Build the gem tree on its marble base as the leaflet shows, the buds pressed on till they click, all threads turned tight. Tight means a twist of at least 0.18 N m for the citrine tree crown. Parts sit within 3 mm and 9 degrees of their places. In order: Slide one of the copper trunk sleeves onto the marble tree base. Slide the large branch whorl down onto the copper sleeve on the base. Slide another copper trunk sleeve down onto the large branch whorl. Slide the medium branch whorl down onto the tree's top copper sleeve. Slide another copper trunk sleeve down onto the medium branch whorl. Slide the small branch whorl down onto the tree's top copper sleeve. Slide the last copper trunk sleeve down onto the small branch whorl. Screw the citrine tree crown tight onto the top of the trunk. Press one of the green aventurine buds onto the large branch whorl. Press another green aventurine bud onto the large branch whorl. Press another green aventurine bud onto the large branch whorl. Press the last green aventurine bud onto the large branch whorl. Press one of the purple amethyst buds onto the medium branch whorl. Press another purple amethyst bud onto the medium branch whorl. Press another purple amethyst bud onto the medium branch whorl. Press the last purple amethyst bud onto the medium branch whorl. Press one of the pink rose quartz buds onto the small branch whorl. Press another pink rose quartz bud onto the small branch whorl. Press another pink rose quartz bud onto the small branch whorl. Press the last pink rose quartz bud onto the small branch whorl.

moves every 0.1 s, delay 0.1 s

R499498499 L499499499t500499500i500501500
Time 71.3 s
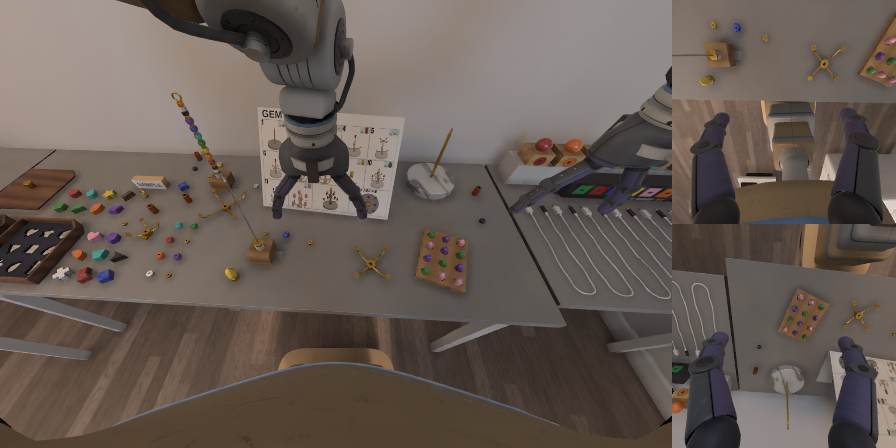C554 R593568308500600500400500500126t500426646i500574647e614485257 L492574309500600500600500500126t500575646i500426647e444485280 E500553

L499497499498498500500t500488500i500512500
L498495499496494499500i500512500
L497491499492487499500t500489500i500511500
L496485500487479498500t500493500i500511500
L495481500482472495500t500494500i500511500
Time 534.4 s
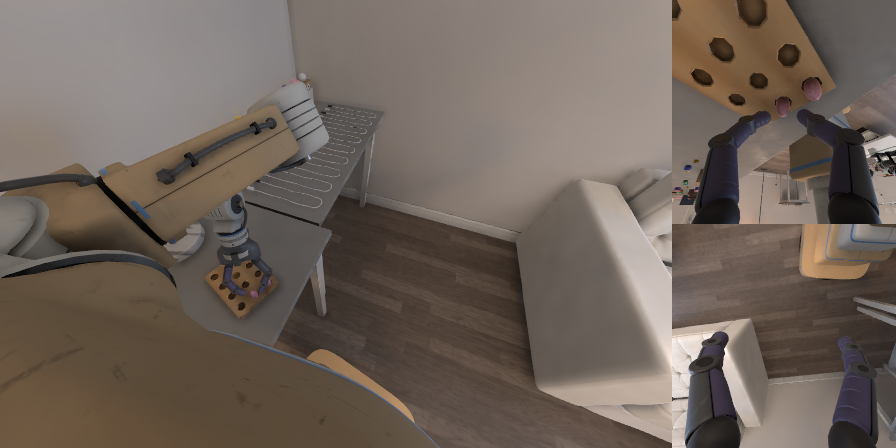C551 R621570245500600500415500553126t500426646i500574647e612486191 L445636307507593463598500520030t500523646i500477646e482539326 E532550

L500506499
L499502499
hold
Lt500498500i500503500
Lt500494498i500508498
Lt500490497i500514496
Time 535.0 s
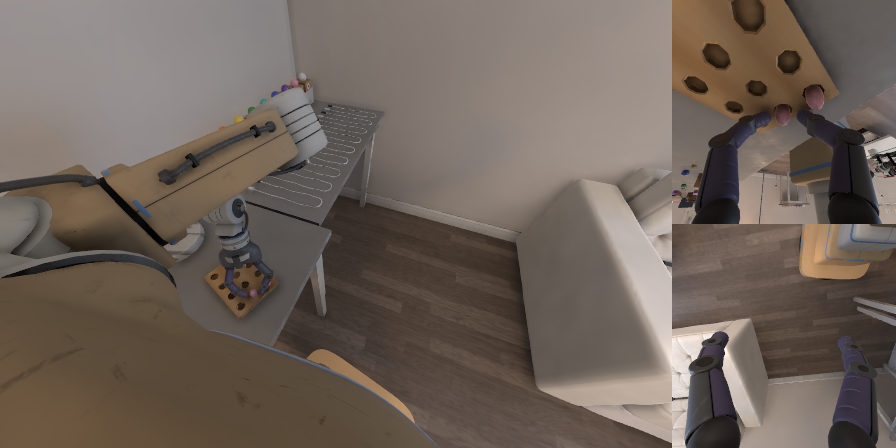C551 R621569245500600500415500553126t500426646i500574647e612486191 L445637307508593464598500520022t500520645i500481645e481540326 E532550

Lt500484495i500521492
Lt500485495i500521492
Lt500491497i500512496
Lt500496499i500505499
hold
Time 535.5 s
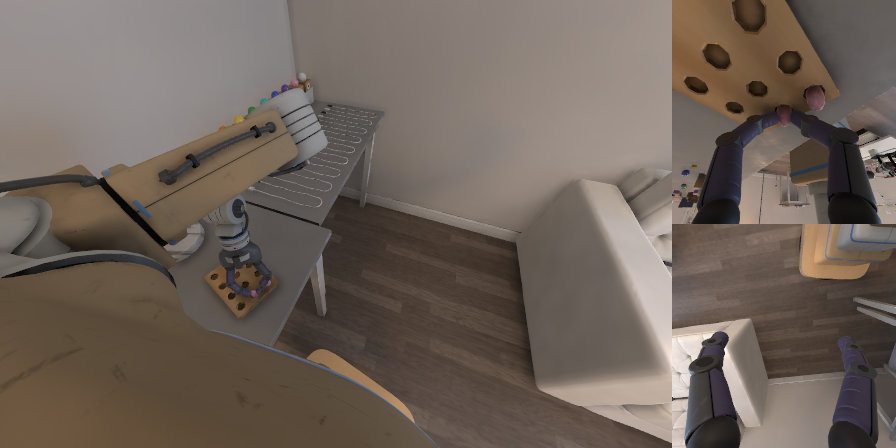C551 R621569245500600500415500553126t500426646i500574647e612486191 L445637307507593464598500520012t500515644i500487644e481540326 E532550

hold
L500496500t500495499i500507498
L499491500500499500500
L496483501500497500500
L493476503500492500500t500494498i500508497
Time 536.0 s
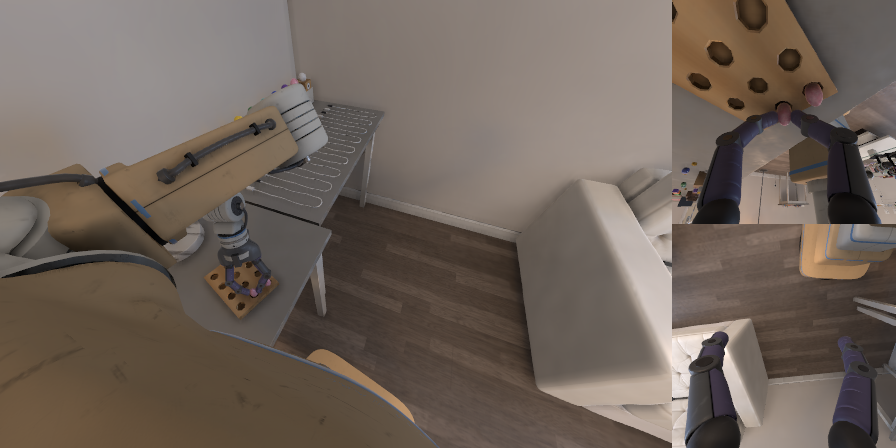C551 R621569245500600500415500553126t500426646i500574647e612486191 L445634307508593464597500522012t500515645i500486645e481537326 E532550

L486469507500483500500
L479465511500474500500e456460518
L471465515499465499500t500493498i500510497e440458520
L466468517499460499500t500491497i500513495e434459514
L464472518500457500500t500490496i500516494e434463505
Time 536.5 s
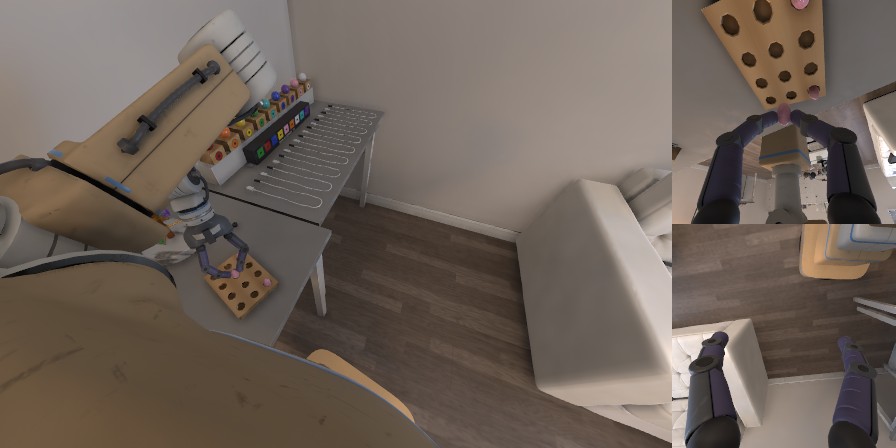C551 R621570245500600500415500553126t500426646i500574647e612486191 L434617314526593473573500568011t500514645i500487645e457518334 E532550

L464474519500455500500t500488495i500518492e437467497
L464476519499455500500t500486494i500520491e445474492
L465477518500456500500t500484493i500522489e451471484
L464477517500455500500e456471480
L465478515500456500500t500484493i500523489e467478481
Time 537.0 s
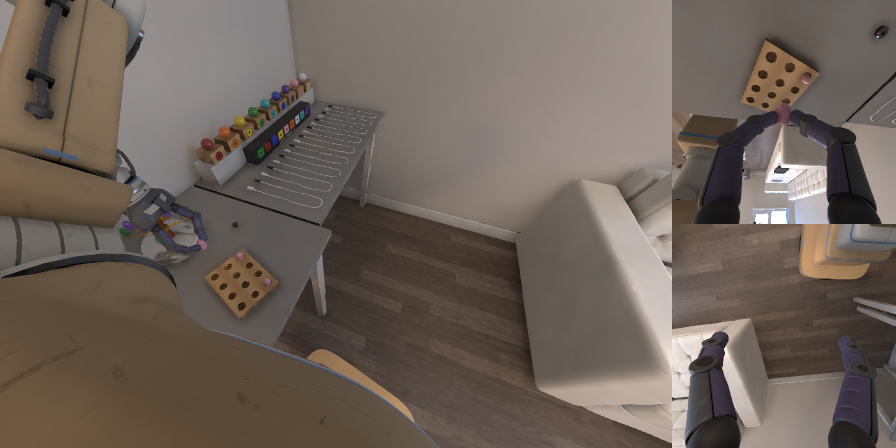C551 R621570245500600500415500553126t500426646i500574647e613487191 L413603326538593504489500599010t500514645i500487645e427502329 E532550

L464479515500455501500e476482483
L464480514500455501500
L463479514500455500500
L464480514500455500500
L465481514500455500500
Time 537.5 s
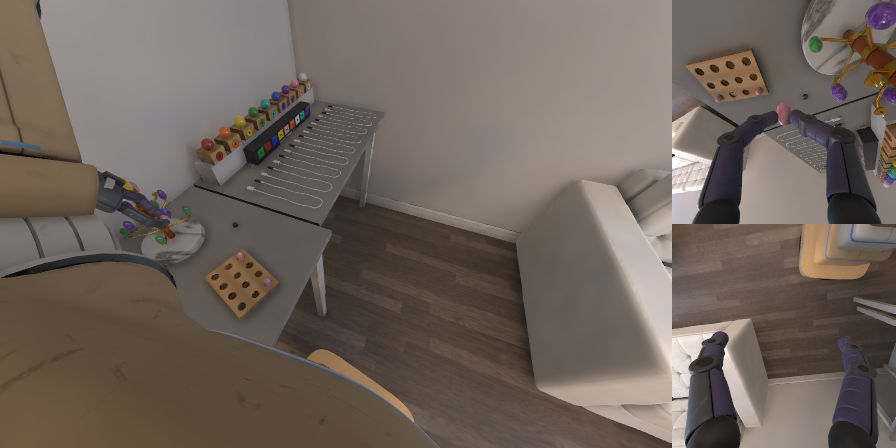C551 R621570245500600500415500553126t500426646i500574647e613487191 L393593336522593530418501557010t500514645i500487645e417494320 E532550

L465481514500456501500
L470484512500461501500
L475487510501466500500
L482491507501475500500
L488494504500484501500t500486494i500520491
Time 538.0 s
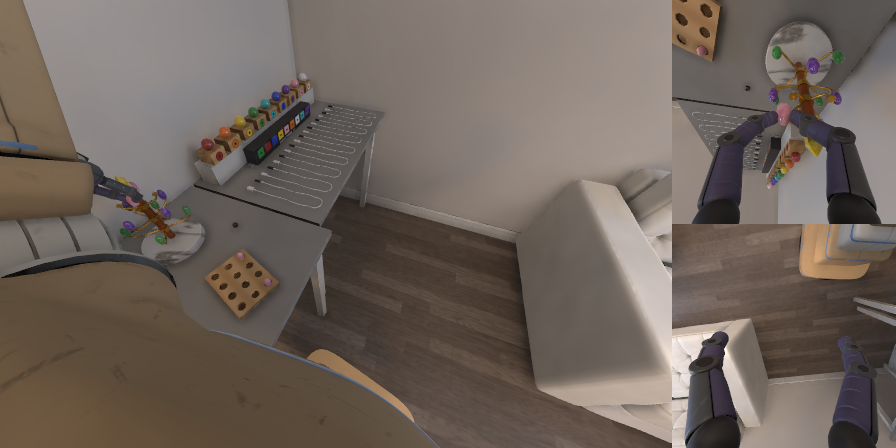C551 R621570245500600500415500553126t500426646i500574647e613487191 L378587342500593537400500500010t500514645i500487645e421490318 E532550

L494497502500493501500t500492497i500512496
Lt500494498i500510497
hold
L501498498
L501499498
L501503499
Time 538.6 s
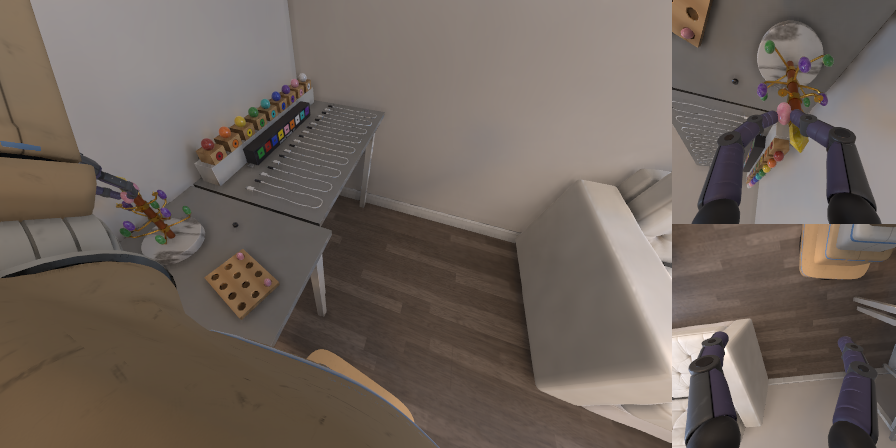C551 R621570245500600500415500553126t500426646i500574647e613487191 L377586342498593537400500497011t500514645i500487646e422490319 E532550

L500507499
L500507499
L500506499
L500506499
L500506499
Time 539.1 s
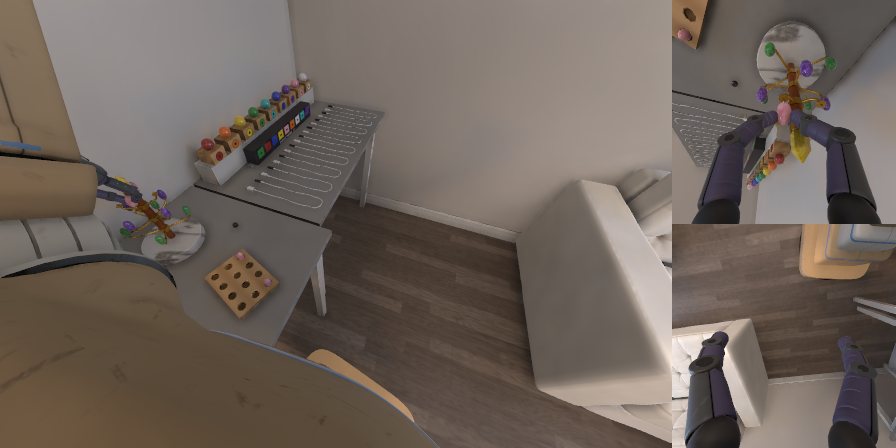C551 R621570245500600500415500553126t500426646i500574647e613487191 L378590342499593537400500497011t500515645i500487646e420492320 E532550

L500506498
L500505498
hold
Lt500491497i500513495
Lt500489495i500515493
